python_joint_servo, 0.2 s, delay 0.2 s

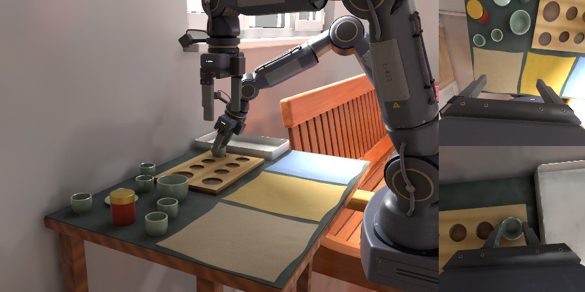R joints -12 50 -2 74 -35 39 31, 666 -123 45, 43 0 -90, 0 -100 0, 46. L joints -10 16 0 80 -20 87 12, 459 234 244, 0 0 -100, 0 -100 0, 110. Torso joints 381. Base. Camera 31 1024 411, 47 -84 -27, -87 -49 0
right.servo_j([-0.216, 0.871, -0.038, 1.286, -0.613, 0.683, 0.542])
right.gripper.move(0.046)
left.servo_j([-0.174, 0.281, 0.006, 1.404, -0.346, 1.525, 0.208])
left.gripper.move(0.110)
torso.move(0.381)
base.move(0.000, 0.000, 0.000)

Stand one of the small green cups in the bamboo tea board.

right.servo_j([-0.217, 0.882, -0.043, 1.288, -0.616, 0.671, 0.548])
right.gripper.move(0.042)
left.servo_j([-0.174, 0.282, 0.006, 1.403, -0.346, 1.525, 0.208])
